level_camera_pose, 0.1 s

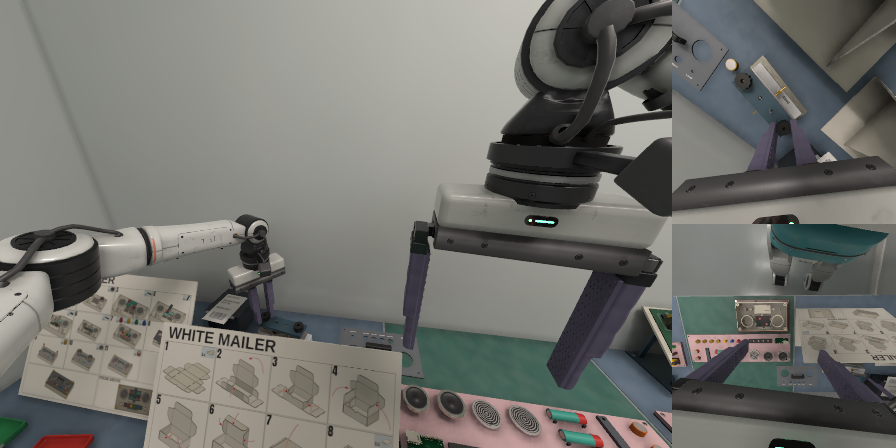R 149 211 172, 0 100 0, -95 0 30, 128. L -197 474 496, 0 100 0, -76 0 -65, 25. Base. Camera 1389, 0 38 93, 100 0 0
R537553293500600500405500530128 L451619374500600500424500435025 B500500500

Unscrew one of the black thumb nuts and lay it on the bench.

L451619374500600500459500409000
